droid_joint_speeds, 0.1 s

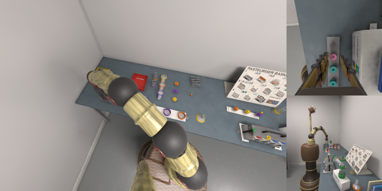R joints -64 44 24 60 0 52 -28, 354 661 54, 0 0 -100, 100 3 0, 36. Torso joints 280. Base. Camera 37 221 891, 45 14 -88, 30 -95 1

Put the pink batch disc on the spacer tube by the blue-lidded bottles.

[-0.01, 0.04, 0.05, 0.01, 0.00, -0.10, 0.02, 0.73, 0.000, 0.000, 0.000, 0.00]
